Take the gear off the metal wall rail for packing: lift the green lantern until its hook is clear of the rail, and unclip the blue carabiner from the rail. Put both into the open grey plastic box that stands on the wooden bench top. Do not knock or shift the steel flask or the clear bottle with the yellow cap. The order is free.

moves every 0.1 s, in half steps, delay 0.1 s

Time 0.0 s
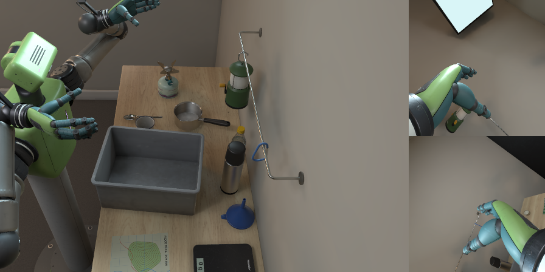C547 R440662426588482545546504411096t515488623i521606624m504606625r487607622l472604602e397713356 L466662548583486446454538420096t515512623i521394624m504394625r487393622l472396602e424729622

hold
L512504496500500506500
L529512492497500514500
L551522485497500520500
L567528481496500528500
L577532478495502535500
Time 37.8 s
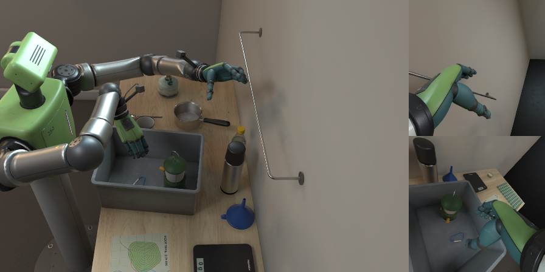C547 R461761485508598517558510419073t515503624i521590625m504591625r488591621l473593608e438695415 L533688484514499401425566489096t515512623i521394624m504393625r488393622l472396602e464748586

hold
hold
hold
hold
hold
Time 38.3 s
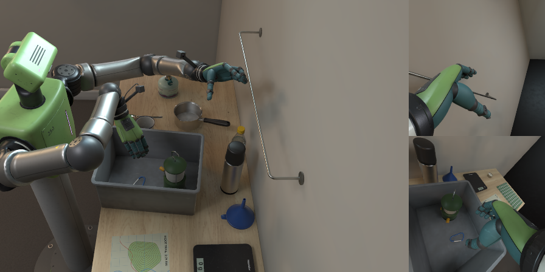C547 R461761485508598517558510419073t515503624i521590625m504591625r488591621l473593608e438695415 L533688484514499401425566489096t515512623i521394624m504393625r488393622l472396602e464748586

done
